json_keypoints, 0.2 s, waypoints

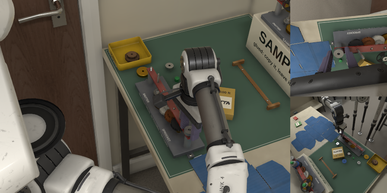R 610 65 82, 0 -1 -100, -12 99 -1, 34. Base. Camera 246 -487 908, 27 62 -74, 92 -39 1
{"arm": {"points": [610.0, 66.6, 202.3, 613.3, 38.5, 82.6, 606.7, 91.9, 82.0]}, "base": [0.0, 0.0, 0.000]}

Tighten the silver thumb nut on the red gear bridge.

{"arm": {"points": [609.3, 66.6, 202.3, 625.4, 43.4, 82.6, 594.5, 87.4, 82.0]}}
